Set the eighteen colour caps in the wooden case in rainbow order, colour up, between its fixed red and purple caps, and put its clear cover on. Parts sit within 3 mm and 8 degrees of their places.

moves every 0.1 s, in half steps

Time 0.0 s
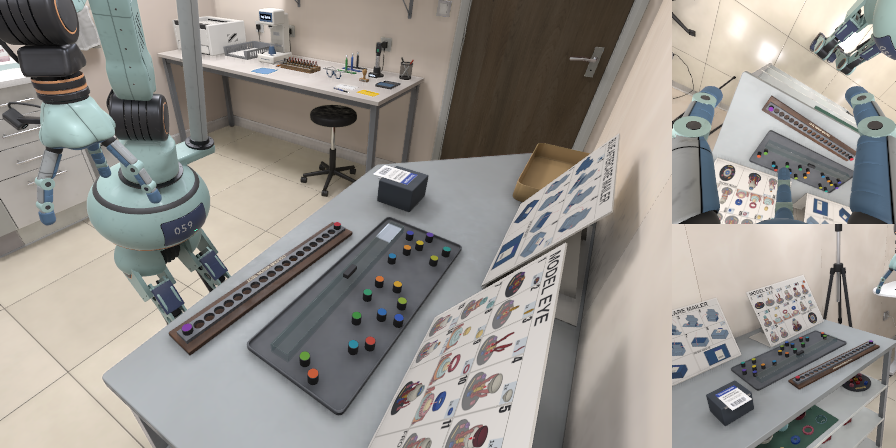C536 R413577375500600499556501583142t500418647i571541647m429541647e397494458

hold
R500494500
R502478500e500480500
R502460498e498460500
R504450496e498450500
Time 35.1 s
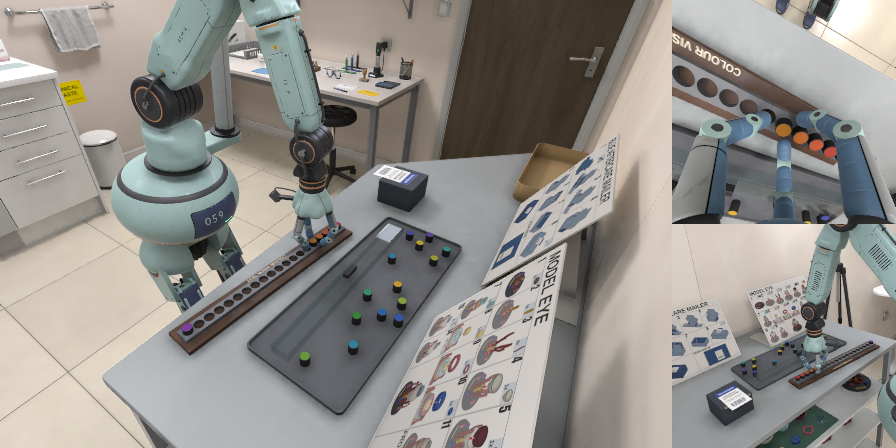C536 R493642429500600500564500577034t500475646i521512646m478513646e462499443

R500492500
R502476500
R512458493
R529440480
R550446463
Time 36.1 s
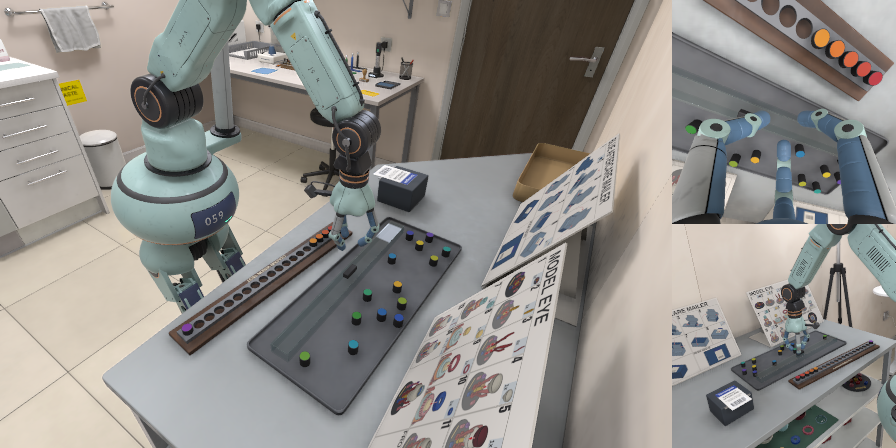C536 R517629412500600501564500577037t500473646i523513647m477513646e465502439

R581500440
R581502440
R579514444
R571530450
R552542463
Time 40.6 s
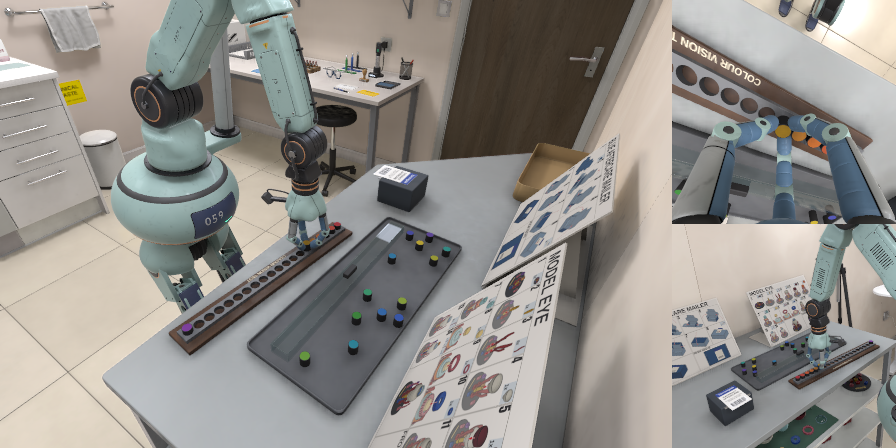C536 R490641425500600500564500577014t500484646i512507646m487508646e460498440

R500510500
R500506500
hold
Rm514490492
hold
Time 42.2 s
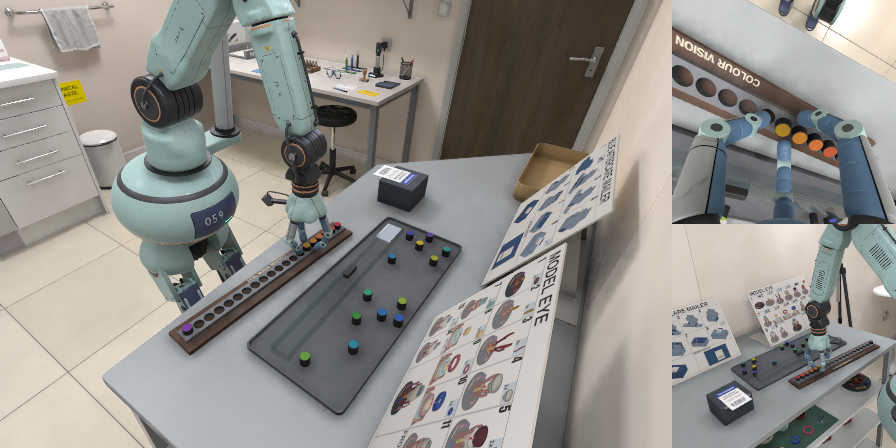C536 R490642425500600500564500577037t500473646i523513647m477513646e461499440

R500484500
R506466500500502500500
R524448503500506500500
R546442504500510500500
R574458506500514500500
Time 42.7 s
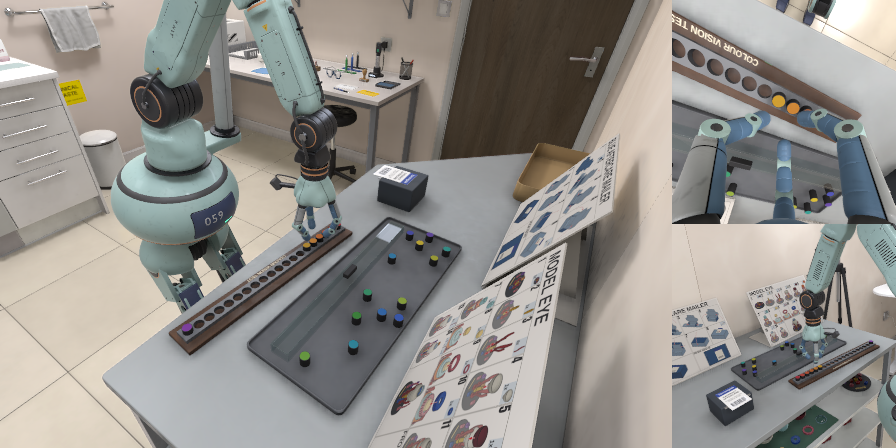C536 R497630425500600500568500573037t500473646i523513647m477513646e456494444

R593480507500520502500
R600494507500522500500
R603498509500522500500
R601500509500520500500
R599502509500520498500
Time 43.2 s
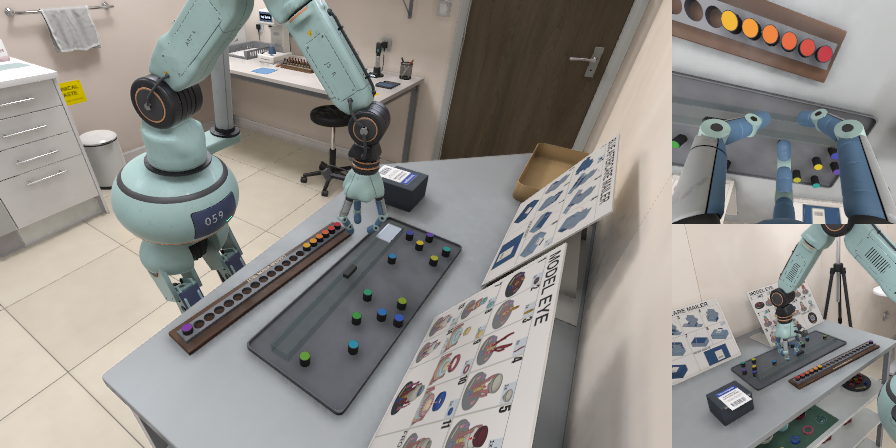C536 R524629427499600500582501558037t500474646i523513647m477513646e467502446

R599502507500522498500
R600500507500522498500
R600502507500520498500
R599506509500520498500
R593522507500520498500
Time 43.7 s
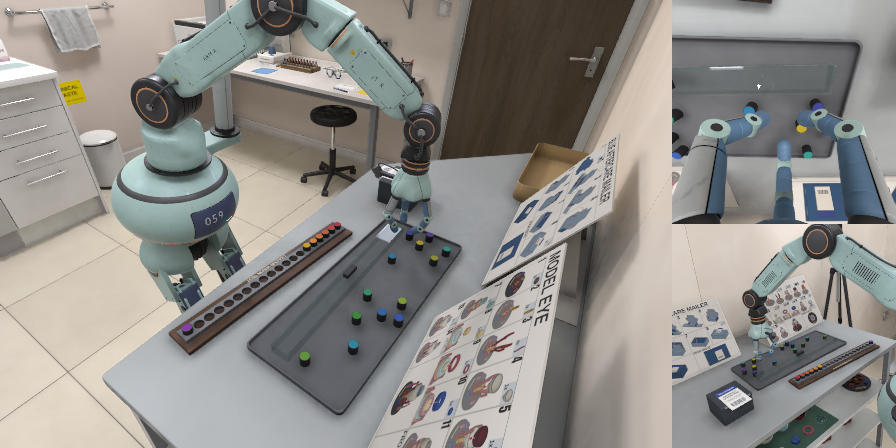C536 R552630429499600500592500540037t500474646i523513647m477513646e481517448

R578538506500516498500
R548544503500510498500
R520538501
R506522500
R500508500
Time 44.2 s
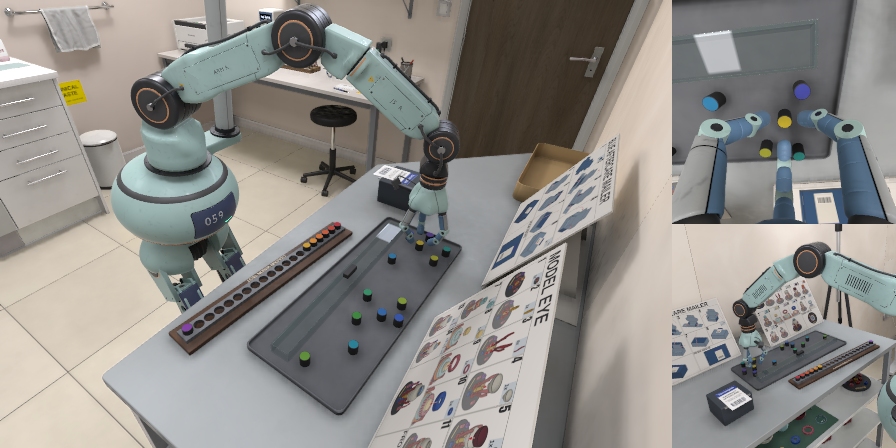C536 R561639430500600500594500534037t500474646i523513647m477513646e489530448

hold
R500500500
R500502500t500505500i496498500m504498500
R502516500
R502530500i496498500m504498500
R502526500t500505500i496498500m504497500
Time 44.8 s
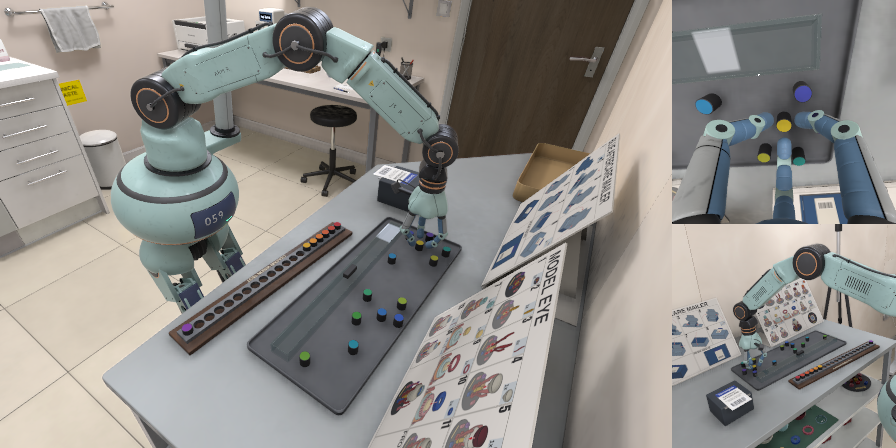C536 R561642430500600500594500534029t500478646i519511647m481512646e490533447

R500510500i496498500m504498500
Rt500504500i496497500m504498500
R500500500t500505500i496497500m504498500
Ri496497500m504497500
R500498500t500505500i495498500m504497500
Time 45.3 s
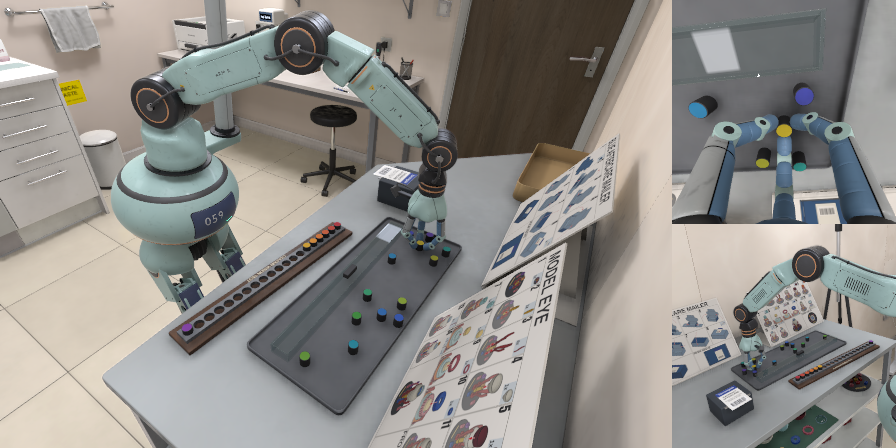C536 R561643430500600500594500534017t500484647i515508647m485509647e490533447

R500482500t500502499i497498498m503498498
R496464500t500507496i491495494m509495494
R480442497500496500500t500511493i485491490m515491490
R458432494500492502500t500513493i484491490m516491490
R429448490500486502500t500512494i485491491m515491491
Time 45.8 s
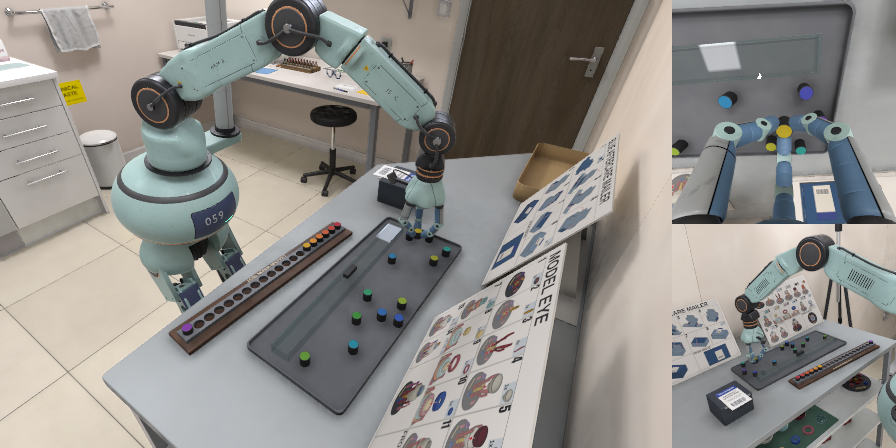C536 R557632429500600500593500537014t500485646i513507646m487508646e485523448

R405476487500482500500m515491492
R395492486500480500500
R395496486500478502500
R397500485500478502500
R399500485500480502500
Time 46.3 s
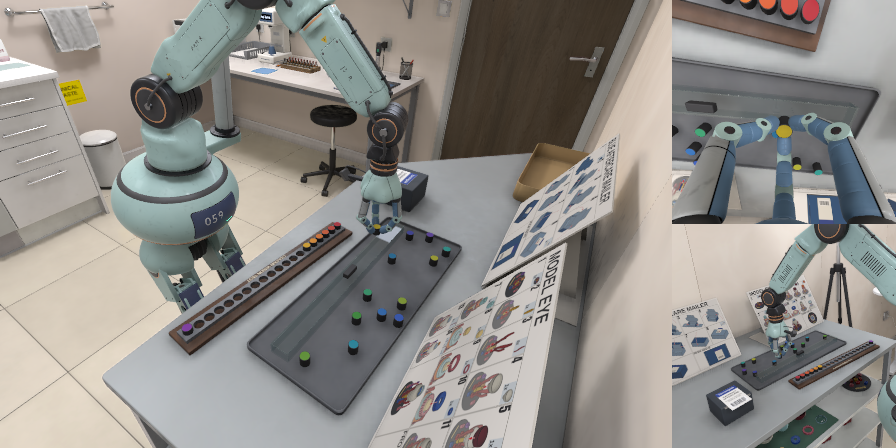C536 R532629426501600500585500553014t500485646i513507646m487508646e470505446

R397500485500480502500
R395500486500478502500
R395500486500478502500
R397500485500480502500
R401508487500480500500
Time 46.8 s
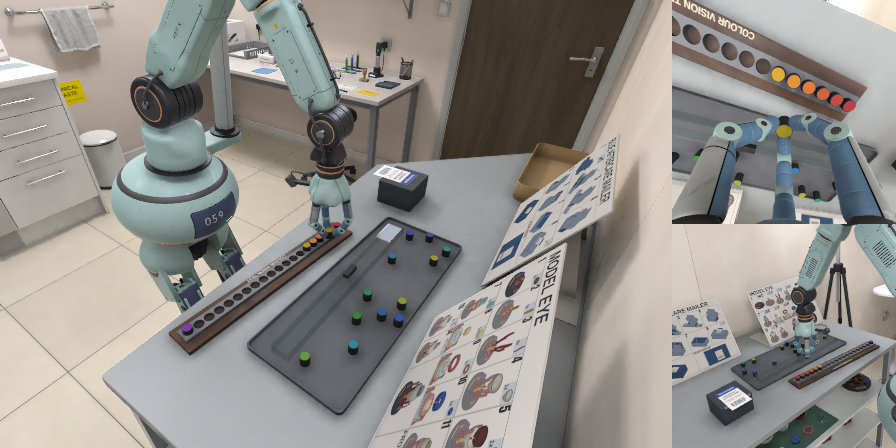C536 R500629422500600500572500570014t500485646i513507646m487508646e457494444

R409520489500482500500
R439530491500488502500
R470536496
R490524499500498502500
hold
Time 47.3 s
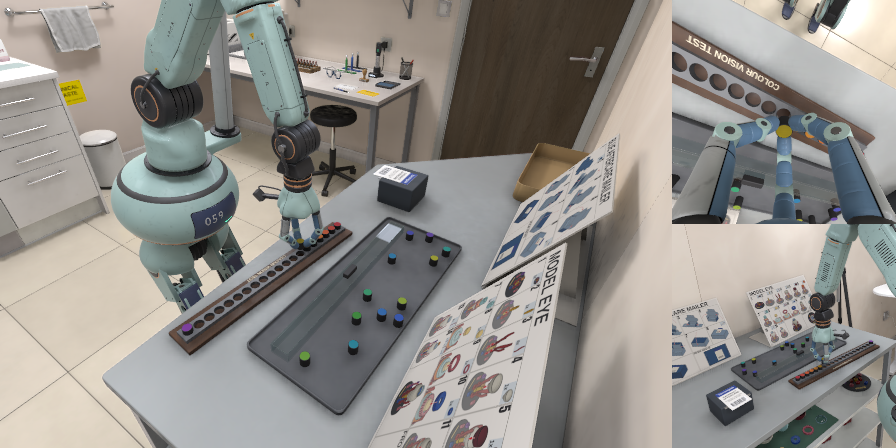C536 R486636420500600500564500577014t500485646i513507646m487508646e455494440

R500500500
hold
R500502500
R500512500
R498520500
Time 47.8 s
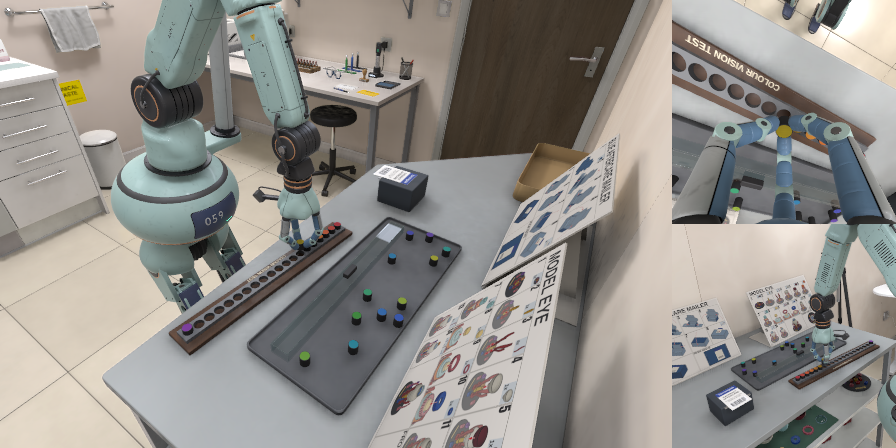C536 R486637420500600500564500577014t500485646i513507646m487508646e456495439

R500520500
R500518500
R500516500
R500512500
hold
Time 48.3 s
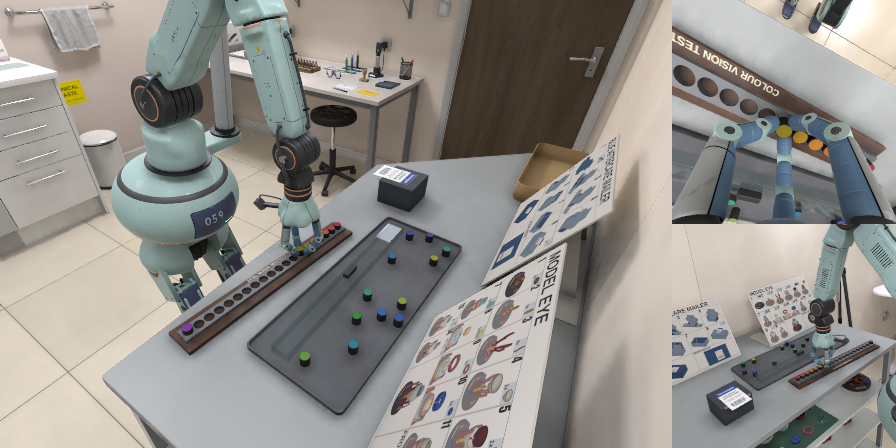C536 R486642420500600500564500577014t500485646i513507646m487508646e459498437

hold
hold
Rt500506497i492496496m508495496
Rt500501500i499500500m501500500
Rt500498500i502501500m498501500
Rt500496500i504502500m497502500
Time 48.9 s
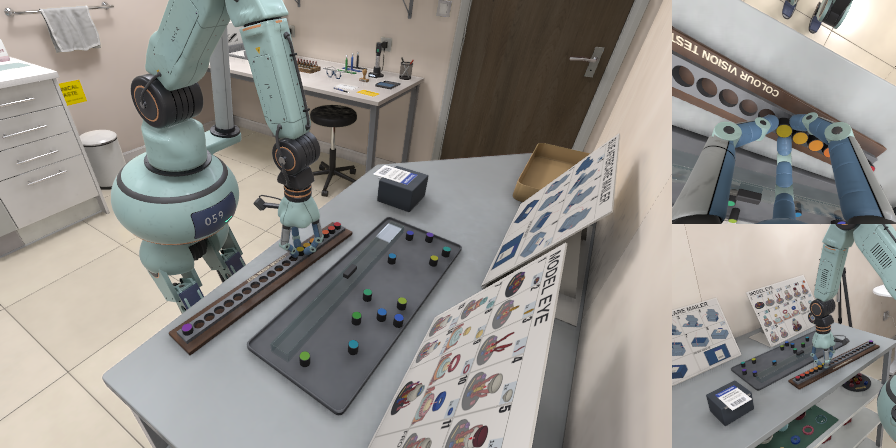C536 R486642420500600500564500577018t500484646i515508646m485509646e459498437

Rt500490500i508505500m492504500
Rt500490500i508505500m492504500
Rt500493500m494503500
hold
R500492500
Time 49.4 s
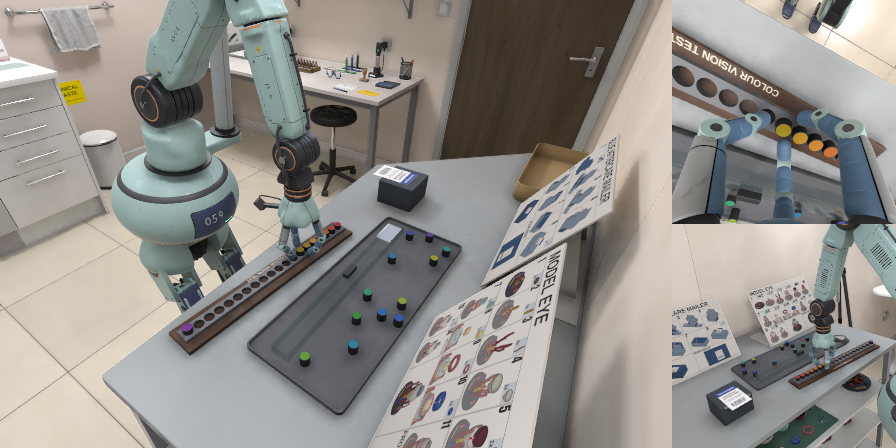C536 R486642420500600500564500577036t500474646i523513646m478513646e459498437

R502476500
R514458499
R534442498
R560446497
R582468496
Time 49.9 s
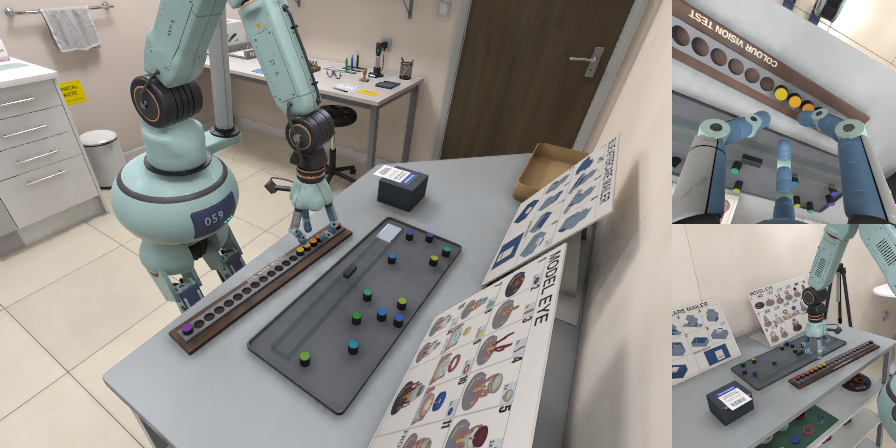C536 R496629419500600500564500577037t500474646i523513646m478513646e454493442

R596488495
R600498495
R602500495
R600502495
R598502495
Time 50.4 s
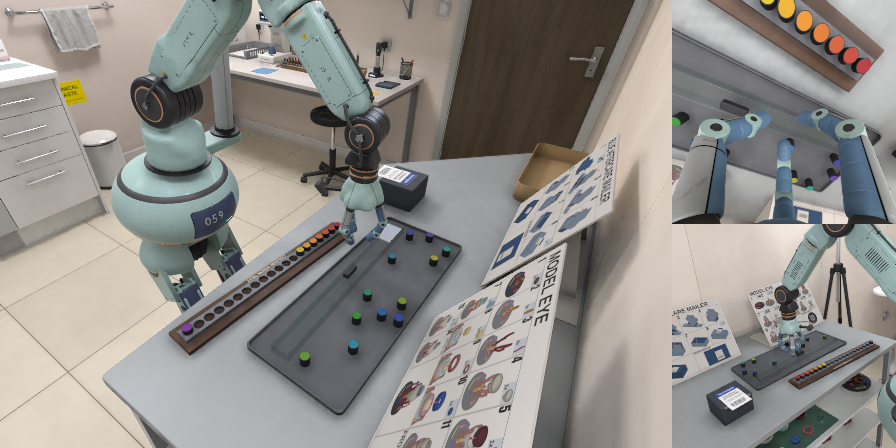C536 R523629418499600500564500577037t500474646i523513646m478513646e466502442

R600500497
R600500495
R600502495
R600502495
R602502495
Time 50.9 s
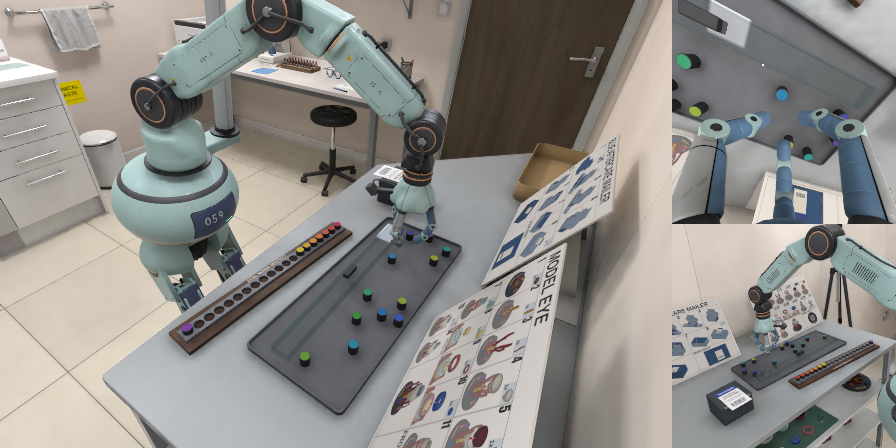C536 R550629417499600500564500577037t500474646i523513646m477513646e480518442

R596512495
R584530495
R564542497
R536544498
R512530499
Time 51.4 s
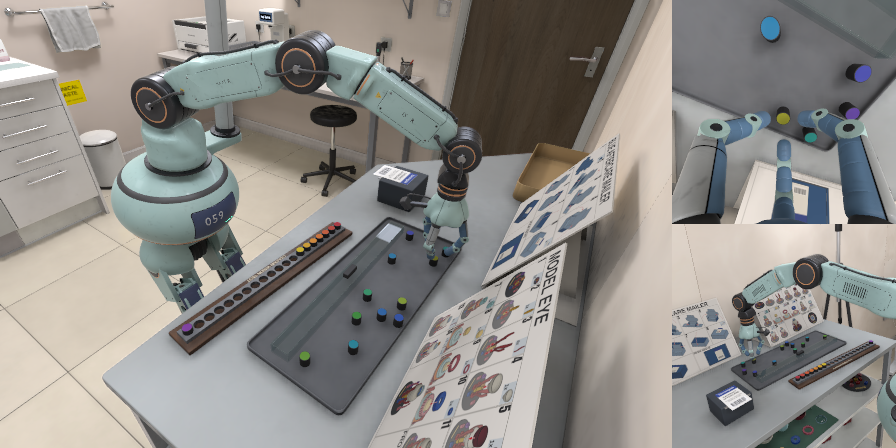C536 R567637416499600500564500577037t500474646i523513646m477513646e491541441

R502514500
hold
hold
hold
R498518498t500504500i497498500m504498500
R498534498
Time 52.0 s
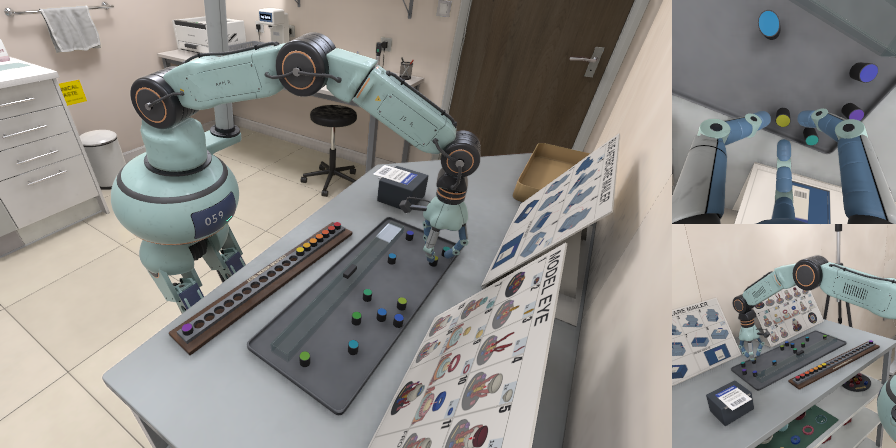C536 R567639416500600500564500577037t500474646i523513646m478513646e492543441

R498528498i497498500
Rt500504500i496498500m504498500
R500500500m504498500
R500500500t500504500i496498500
Rt500504500i496498500m504498500
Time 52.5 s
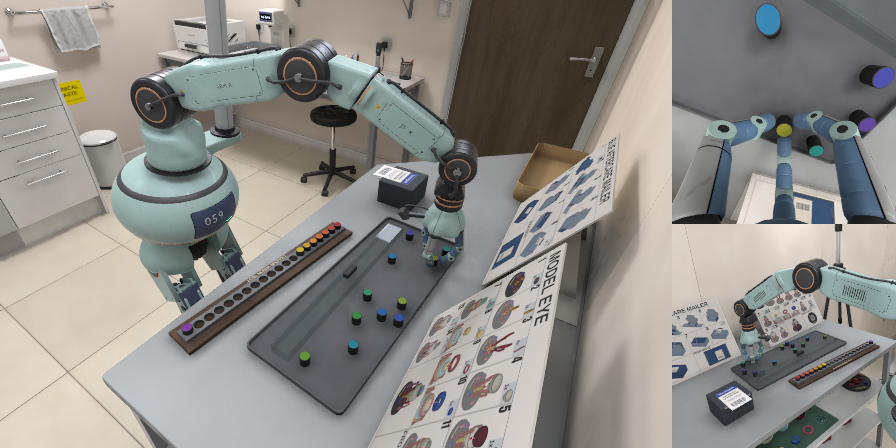C536 R567643415500600500564500577023t500480646i518510646m484510646e492545441

R500498500m504498500
R500484500t500504500i496498500m504498500
R496464500t500504500i496498500m504497500
R480442501t500499500i499499499m501499499
R460432500t500504498i493496496m507495496
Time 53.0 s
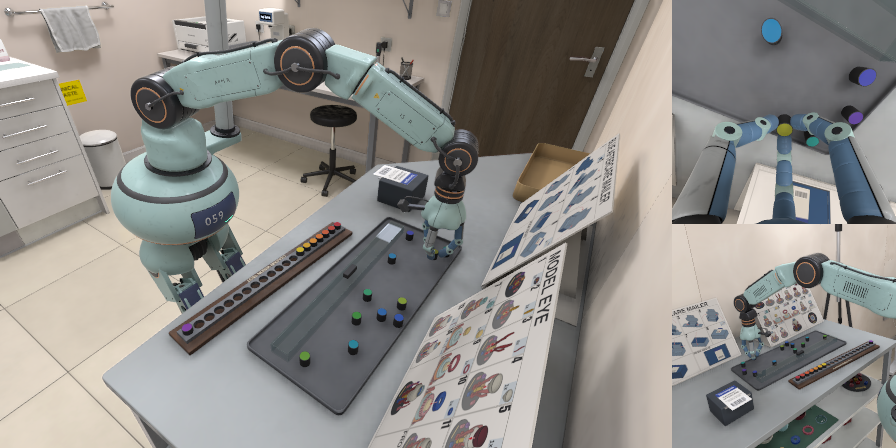C536 R566638415500600500564500577017t500484647i515509647m486508647e490538441

R432448500t500509495i487492492m513492492
R410474499t500513493i485491491m516491490
R400490499t500512494m515492491
R396496500i486492492
R396500500
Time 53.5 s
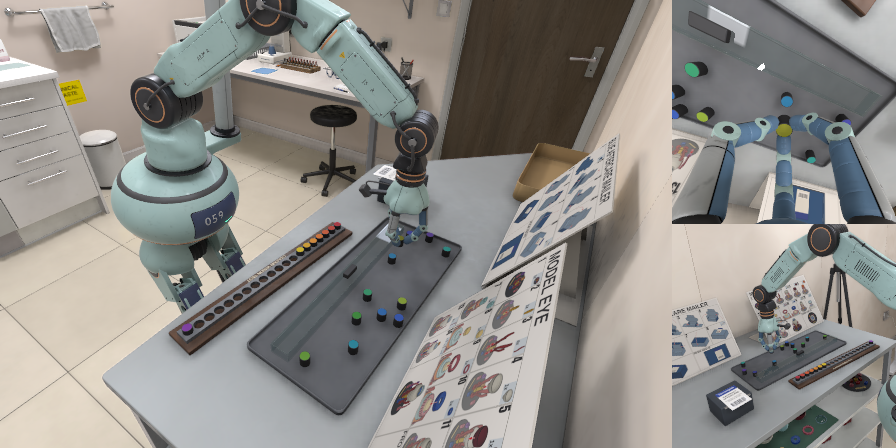C536 R541629415501600500564500577014t500485645i514508646m488507646e476514441

R398500499
R398500499
R396500500
R396500502
R398500499
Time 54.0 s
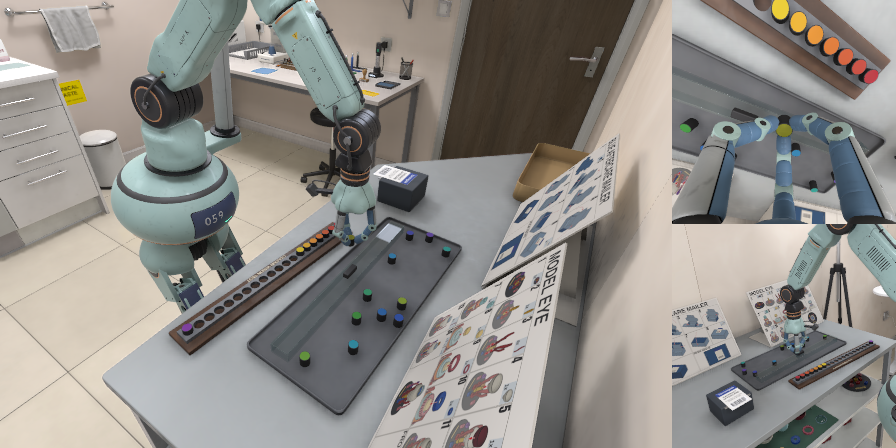C536 R513629415501600500564500577014t500485645i514508646m488507646e463500441

R398500499
R400500499
R402508501
R410520501
R442530499
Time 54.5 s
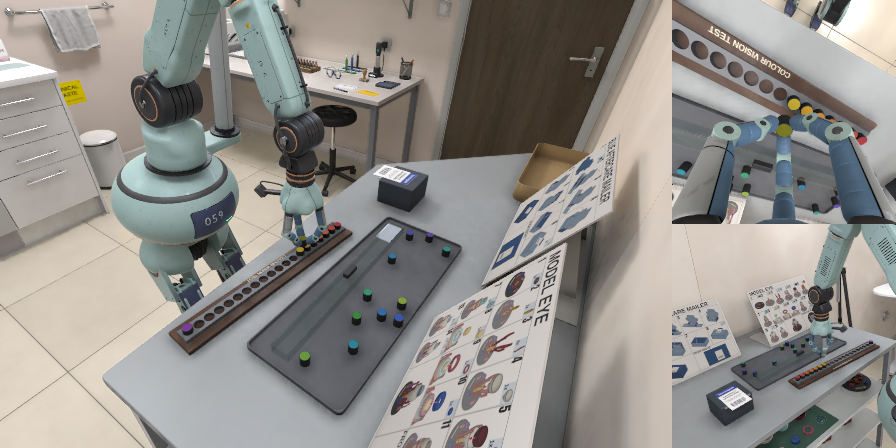C536 R486631415501600500564500577014t500485645i514508646m488507646e451492440

R472534500
R490524501
R498508500
hold
hold
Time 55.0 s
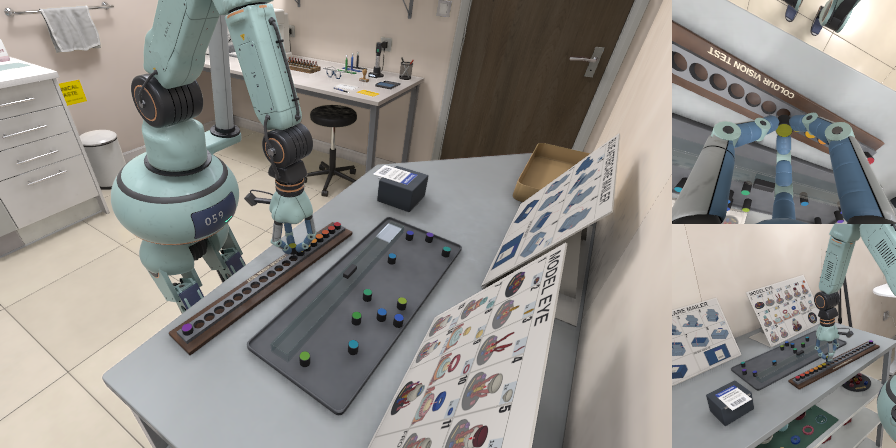C536 R482636415500600500564500577014t500485645i514508646m488507646e453494437

R502510500
R502522498i486491492m515493492
R500524498
R500518500
R500514500
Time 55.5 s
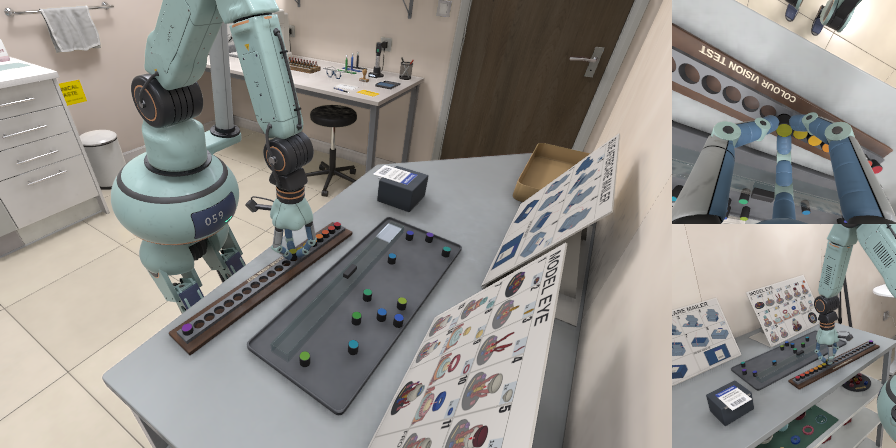C536 R482640415500600500564500577014t500485645i514508646m488507646e456497435

R500510500
hold
R500502500
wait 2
Rt500508496i489493494m511495494
Rt500503499i496498498m504498498
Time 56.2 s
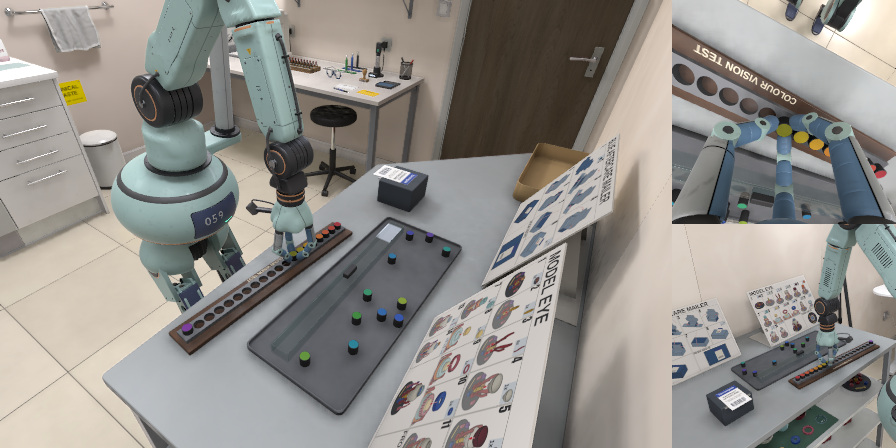C536 R482642415500600500564500577014t500484645i514508646m488507646e457498435

Rt500499500i501501500m499501500
Rt500497500i503502500m497502500
Rt500495500i504502500m496502500
Rt500490500i508504500m490505500
Rt500492501i506504501m492505501
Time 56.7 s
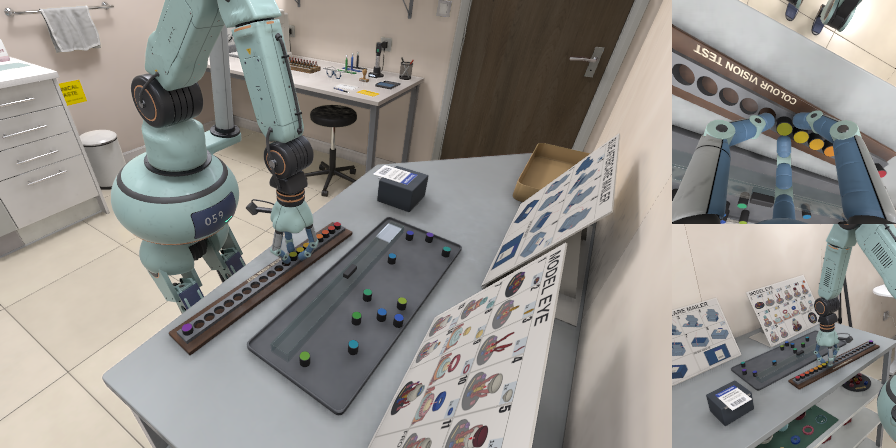C536 R482642415500600500564500577029t500477646i520511646m481511646e457498435

hold
R500496500
R502480500m499500500
R508462496500502500500
R529446482500508500500
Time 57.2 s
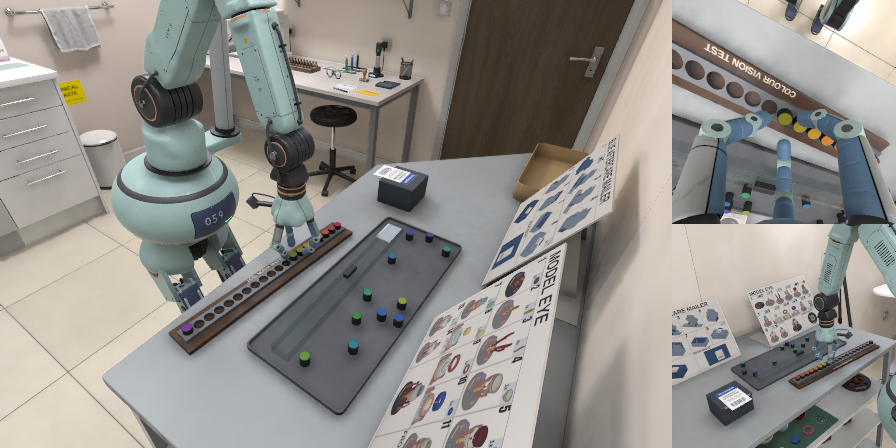C536 R484636414500600500565500576036t500474647i522513647m477513647e454496436

R554440469500514500500
R578460458500522500500
R591486449500526500500
R597500445500526500500
R597500445500526500500
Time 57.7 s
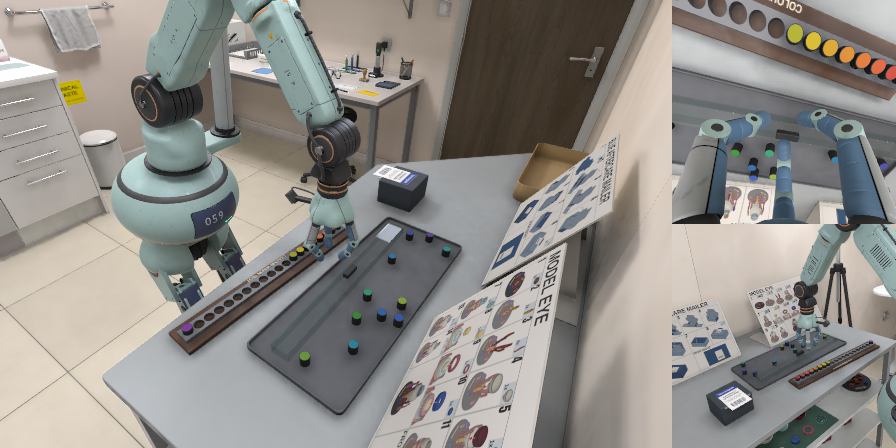C536 R507629401499600500580500560036t500474647i522513647m477513647e459499435

R595500447500526500500
R597502447500526498500
R597502445498526498500
R597504445498526498500
R591518447498526498500
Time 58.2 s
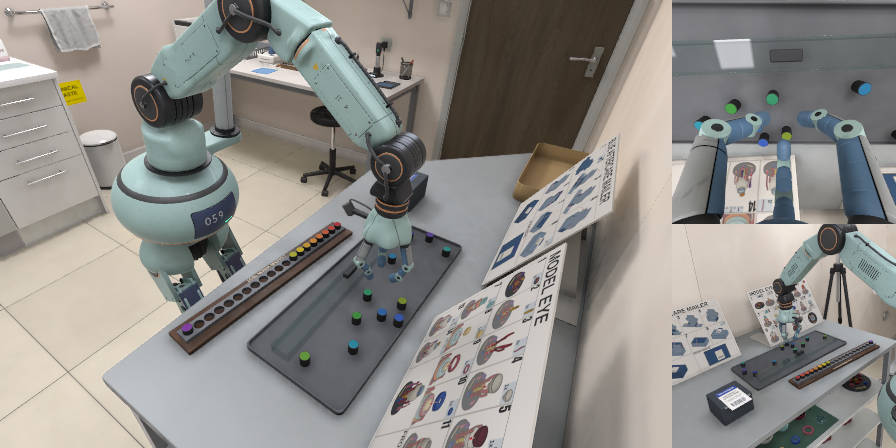C536 R533629386499600500592501538036t500474647i522513647m477513647e472517428

R582534454500522498500
R553544471500514498500
R523544487498506498500
R508528496
hold
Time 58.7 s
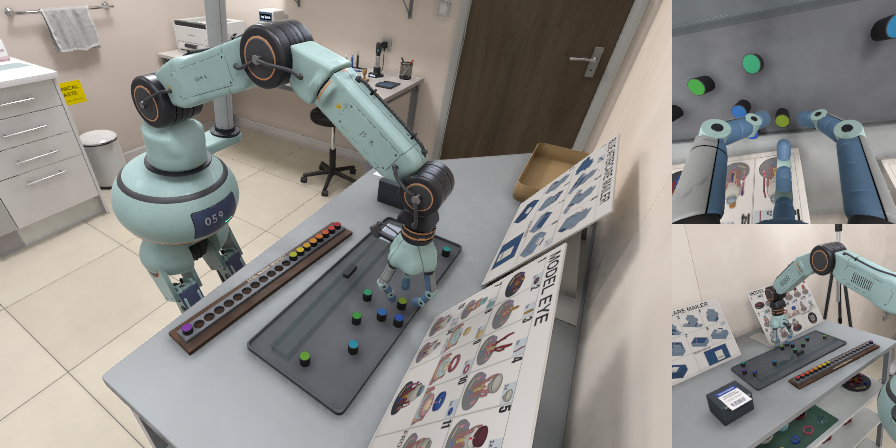C536 R543639381499600500596501529036t500474647i522513647m477513647e479534423

hold
hold
R498518498t500505500i496497500m504498500
R496532498
R498526498t500505500i496497500m504498500
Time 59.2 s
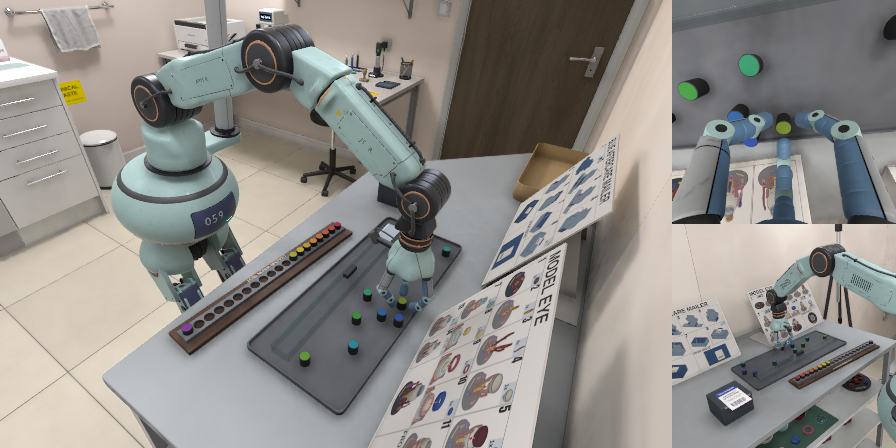C536 R542642381500600500596500530031t500477647i520511647m479512647e480536423

R500510498t500505500i495497500m504498500
Rt500505500i495498500m504498500
Rt500505500i495498500m504498500
Rt500505500i495497500m504497500
R500498500t500505500i495497500m504497500
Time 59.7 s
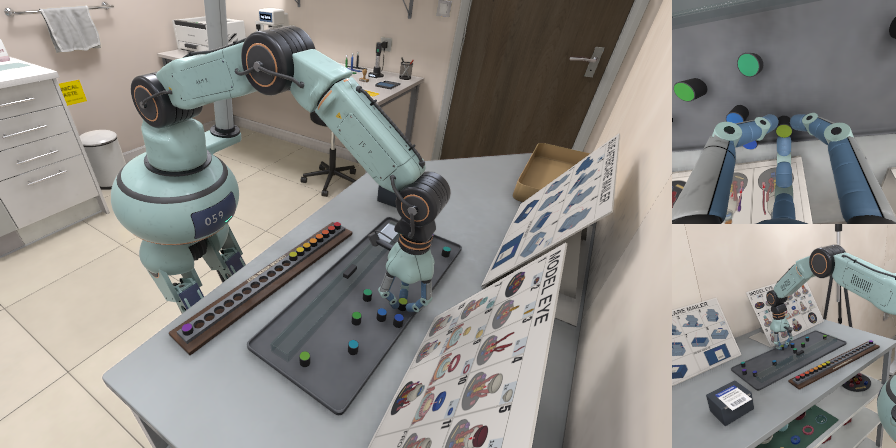C536 R542643381500600500596500530017t500484647i514509647m485509647e480537422

R498484502t500500499i500499500m505497500
R496466502t500504498i495497497m504498498
R484444507500498500500t500509495i489493493m510494494
R469432516500492500500t500511495i486492492m511494493
R443446527500484500500t500511495m512493493
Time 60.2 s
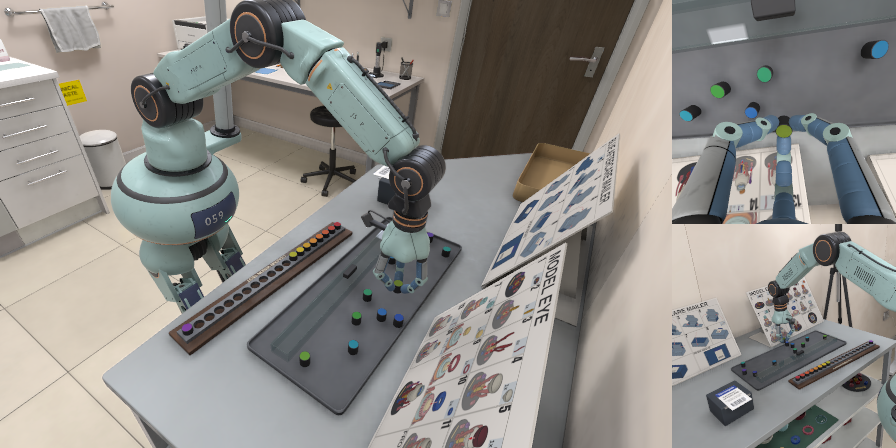C536 R537631383500600499594500534015t500485646i513508647m487508646e476526425

R422472536502480500500
R410488541502478502500
R410496543500476502500t500511495i486491492m513493493
R410500543500476500500t500512494i484490490m515492491
R410500543500476500500t500513494m515491491
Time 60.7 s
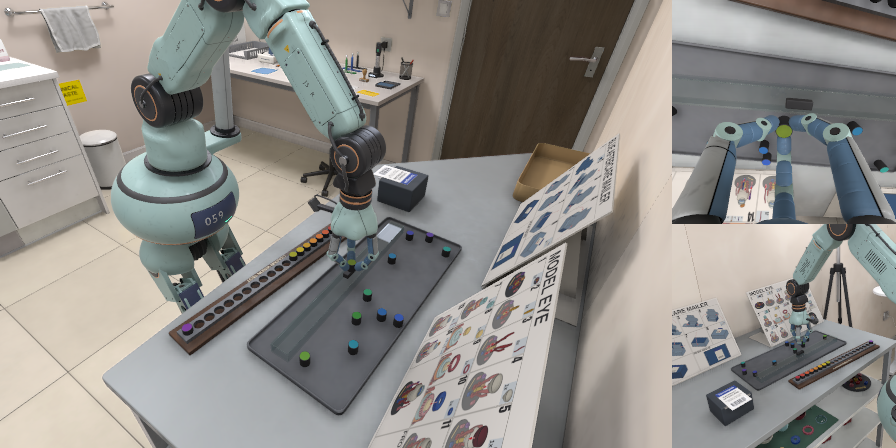C536 R513629395501600499585499553014t500485646i513508646m487508646e464506431

R410500541500476502500
R410500541502478502500t500512494i485491491m513492492
R410500543502478502500t500510495i487491492m512493493
R410500543500476502500t500512494i485490491m514492492
R414510541500478502500t500509496i489492494m510494494
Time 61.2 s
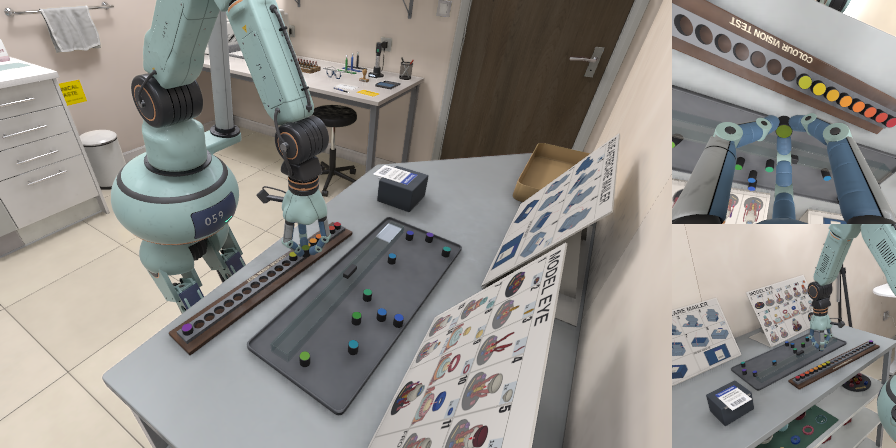C536 R488629406501600499571500571014t500485646i513508646m487508646e452494436

R424522536500480502500t500510496i488492493m511493494
R451530523500486502500t500509496m510494494
R475534511i488492494
R492522504502498500500
hold
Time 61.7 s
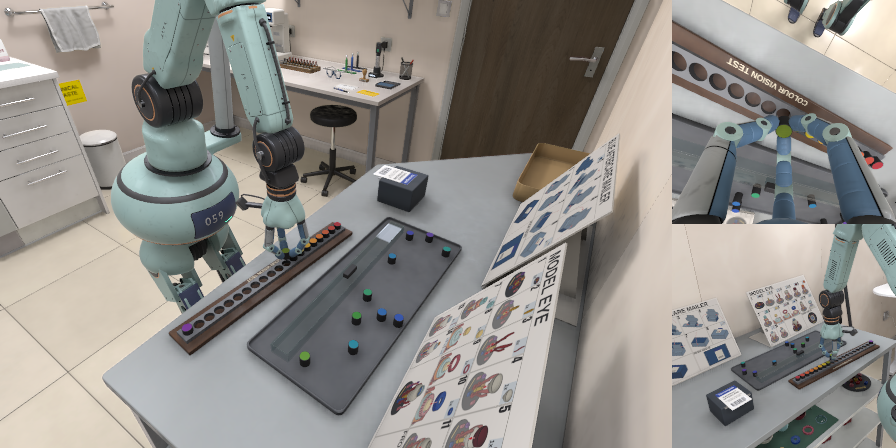C536 R479636411500600500564500577014t500485647i513508647m487508646e451494435

R500500500
hold
hold
R500510498
R498522498
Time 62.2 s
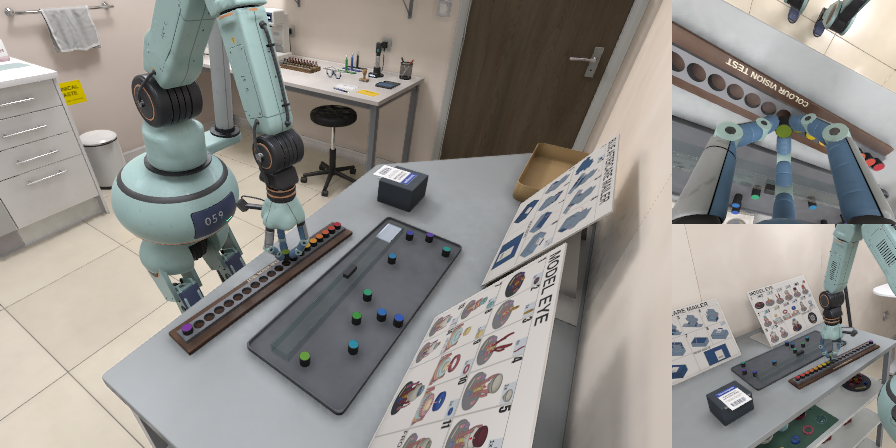C536 R478636411500600500564500577014t500485647i513508647m486508646e451495434

R498524498
R500518500
R500514500
R500510500
R500506500
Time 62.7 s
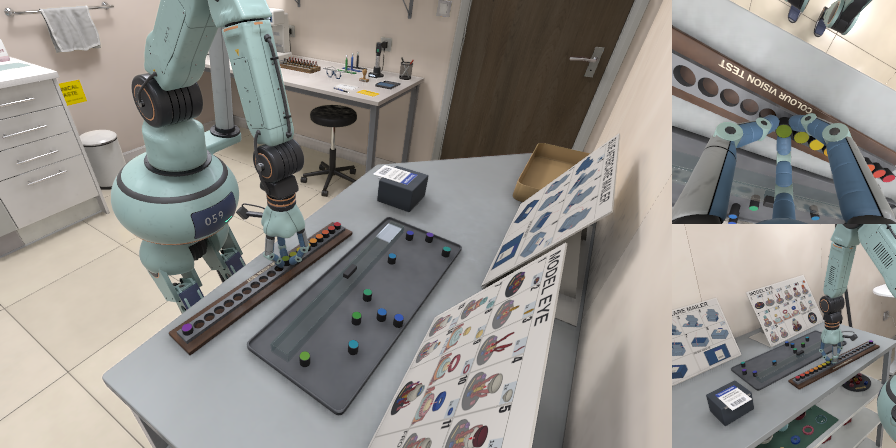C536 R478641411500600500564500577014t500485647i513508647m486508646e454498432

hold
hold
Rt500508497i491493495m508495496
Rt500503499i497498499m503498499
Rt500499500i501501500m499501500
Rt500497500i503502500m497502500
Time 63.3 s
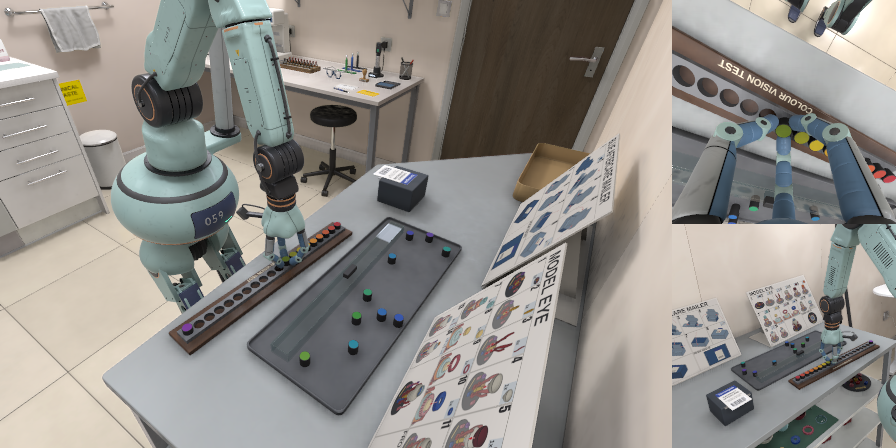C536 R478642411500600500564500577015t500484647i513508647m486508646e454498432

R500500500t500495500i505503500m496503500
Rt500486499i513507499m488507499
Rt500489499m491505500
Ri508504500
Rt500498500
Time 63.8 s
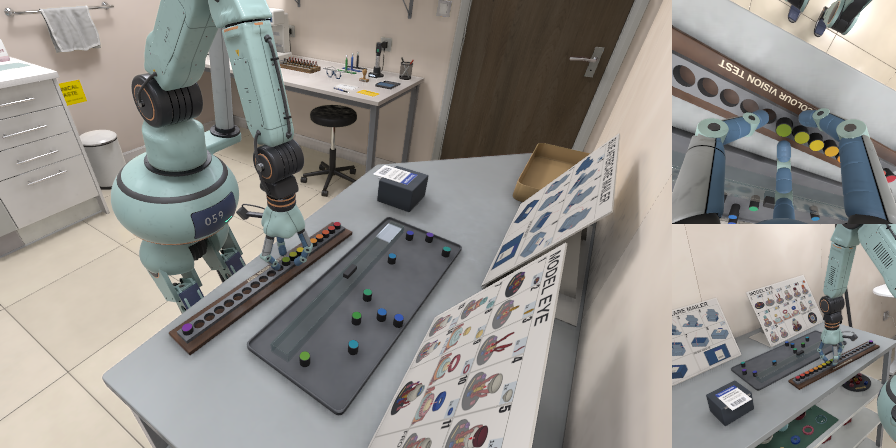C536 R478642411500600500564500577041t500471646i525515646m476514646e454498432

hold
R500496500
R500482498500502500500
R502464496500506500500
R503452486500518500500
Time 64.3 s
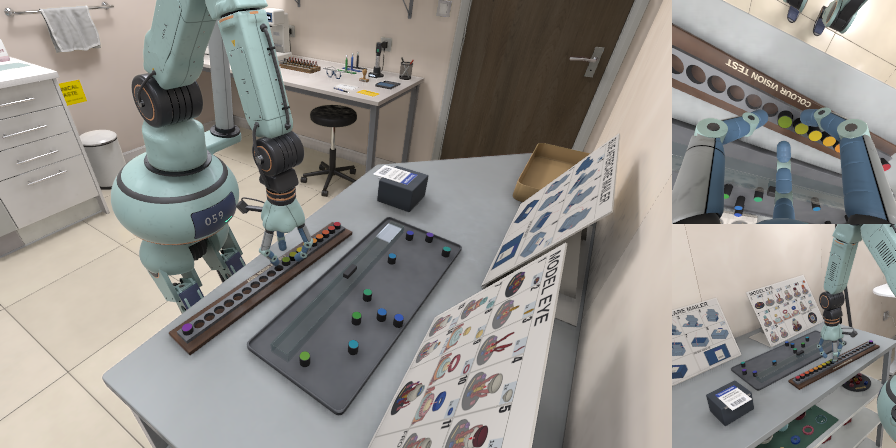C536 R478636410500600500567500574043t500471646i526515647m475514646e452495434

R507450476500528502500
R508464472500534502500
R508480470500536500500
R510490467500536500500
R508494470500538500500
